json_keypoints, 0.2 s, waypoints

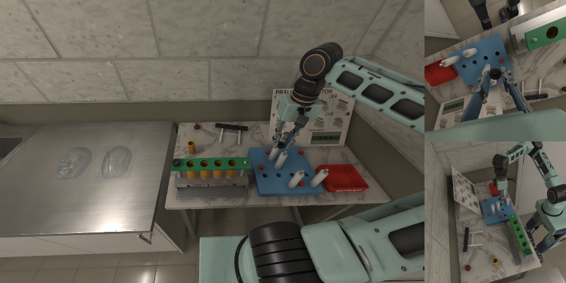R 370 -132 230, 1 -1 -100, 10 99 -1, 29. Base. Camera -1 132 647, 68 -2 -74, -3 -100 0
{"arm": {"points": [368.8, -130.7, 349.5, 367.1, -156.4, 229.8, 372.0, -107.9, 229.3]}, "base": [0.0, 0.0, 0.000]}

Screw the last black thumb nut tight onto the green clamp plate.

{"arm": {"points": [354.9, -82.0, 354.1, 357.8, -101.7, 234.2, 352.8, -62.9, 234.1]}}
